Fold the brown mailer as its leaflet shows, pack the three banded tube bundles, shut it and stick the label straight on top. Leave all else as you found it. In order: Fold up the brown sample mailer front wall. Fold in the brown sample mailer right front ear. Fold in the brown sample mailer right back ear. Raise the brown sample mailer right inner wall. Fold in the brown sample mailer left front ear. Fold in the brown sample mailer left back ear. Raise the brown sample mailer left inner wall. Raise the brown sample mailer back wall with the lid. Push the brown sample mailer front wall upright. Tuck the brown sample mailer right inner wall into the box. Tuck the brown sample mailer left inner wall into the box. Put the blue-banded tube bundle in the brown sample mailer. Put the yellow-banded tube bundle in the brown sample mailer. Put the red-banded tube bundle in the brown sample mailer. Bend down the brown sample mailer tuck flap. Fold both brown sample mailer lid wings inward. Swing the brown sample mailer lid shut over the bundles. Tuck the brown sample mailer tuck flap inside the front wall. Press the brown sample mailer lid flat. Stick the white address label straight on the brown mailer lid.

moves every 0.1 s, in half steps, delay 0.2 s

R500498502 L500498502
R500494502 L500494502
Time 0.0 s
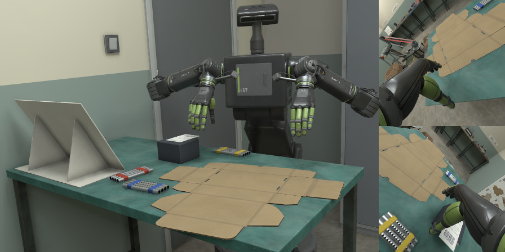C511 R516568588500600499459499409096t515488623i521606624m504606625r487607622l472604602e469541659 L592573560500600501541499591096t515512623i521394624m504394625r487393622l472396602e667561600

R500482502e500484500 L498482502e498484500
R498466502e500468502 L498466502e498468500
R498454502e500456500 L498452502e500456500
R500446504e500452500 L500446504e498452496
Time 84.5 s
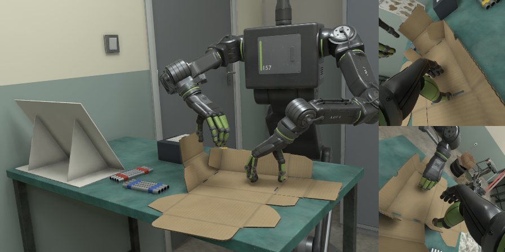C511 R516567519497600501581503442060t515510625i521584625m504584625r488585622l473587609e489528603 L557599518503600499591497460060t515491625i521417625m504416625r488415621l473416611e643553538

Li500506500
hold
Li500505501
hold
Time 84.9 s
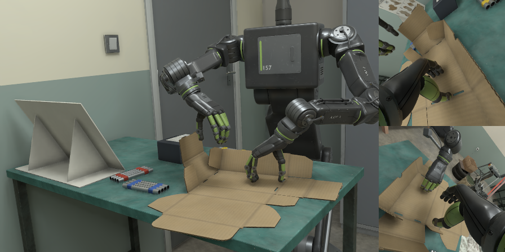C511 R517566520498600501583502445060t515510625i521584625m504584625r488585622l473587609e489528603 L557599518503600499591497460060t515491625i521417625m504416625r488415621l473416611e643553538

hold
R500500500 Lm499489503
Li500505500
R498502501 Li500504500
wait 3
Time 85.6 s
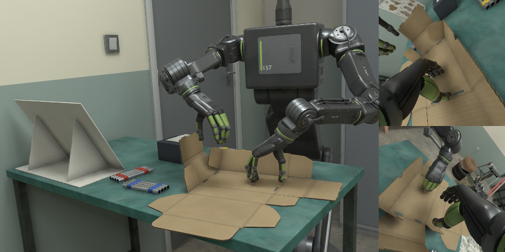C511 R517566520498600501583502445060t515510625i521584625m504584625r488585622l473587609e489528603 L558599518503600500591497460060t515491625i521417625m504415625r488415621l473416611e643553538

R502522499 Li500503500
R502548499
R502568499
R502578499499500498500
R499584498 Li500502501
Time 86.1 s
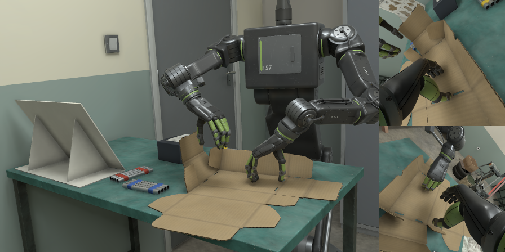C511 R517571520498600501583502445060t515510625i521584625m504584625r488585622l473587609e489530604 L558599518503600499591497460060t515491625i521417625m504415625r488415621l473416611e643553538

R496580497
R499566498 Lm500489503
R502550499 Li500502500
R500536500
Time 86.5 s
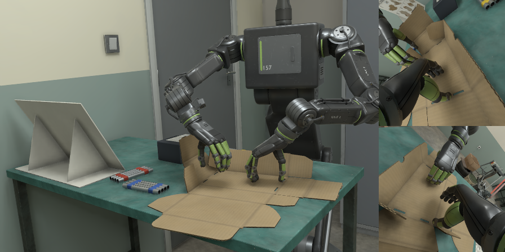C511 R517589520499600501583502445060t515510625i521584625m504584625r488585622l473587609e493538604 L558599518503600499591497460060t515491625i521417626m504415625r488415621l473416611e643553538

R499526498 Li499502500m499490502
R499514498
R500504500 Li499501500
Lm499491502
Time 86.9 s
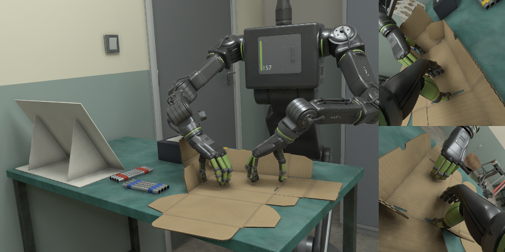C511 R517598520499600501583502445060t515510625i521584625m504584625r488585622l473587609e496541604 L558599518503600499591497460060t515491625i521417626m504415625r488415621l473416611e643553538

Rm500501500
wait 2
R497504499 Li500501500
R499510498
R500514500 Lm500492503
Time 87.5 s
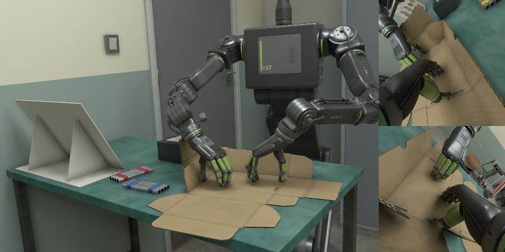C511 R517598520499600501583501445060t515510625i521584625m504584625r488585622l473587609e496542604 L558599518503600499591497460061t515491625i521416625m504415625r488415621l473416611e643553538

R498520501
R498526501
R498528501 Lm500493503
R498532501504500503500i500502501m499503502
